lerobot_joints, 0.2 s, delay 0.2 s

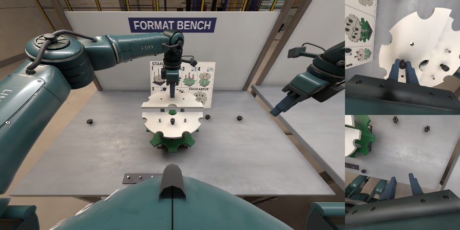R joints 106 78 -83 119 -77 101 19, 372 -331 307, 12 6 -99, 42 -91 0, 34. L joints 102 2 -102 54 -73 88 -39, 558 0 239, -1 0 -100, -100 0 1, 17. Torso joints 414. Base. Head 0 45. Camera 111 0 544, 71 0 -71, 0 -100 0
{"right_j1.pos": 106.4, "right_j2.pos": 77.8, "right_j3.pos": -83.1, "right_j4.pos": 119.5, "right_j5.pos": -77.5, "right_j6.pos": 100.8, "right_j7.pos": 19.0, "right_grip.pos": 31, "left_j1.pos": 102.5, "left_j2.pos": 1.9, "left_j3.pos": -102.3, "left_j4.pos": 54.3, "left_j5.pos": -72.9, "left_j6.pos": 88.2, "left_j7.pos": -39.3, "left_grip.pos": 15, "t1.pos": 414.1, "forward.pos": 0.0, "left.pos": 0.0, "turn_left.pos": 0.0, "pan.pos": 0.0, "tilt.pos": 45.0}

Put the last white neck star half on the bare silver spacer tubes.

{"right_j1.pos": 106.4, "right_j2.pos": 77.8, "right_j3.pos": -83.1, "right_j4.pos": 119.5, "right_j5.pos": -77.5, "right_j6.pos": 100.8, "right_j7.pos": 19.0, "right_grip.pos": 31, "left_j1.pos": 101.7, "left_j2.pos": 2.0, "left_j3.pos": -102.6, "left_j4.pos": 54.7, "left_j5.pos": -73.4, "left_j6.pos": 87.4, "left_j7.pos": -39.1, "left_grip.pos": 0, "t1.pos": 414.1, "forward.pos": 0.1, "left.pos": 0.1, "turn_left.pos": 0.0, "pan.pos": 0.0, "tilt.pos": 44.8}
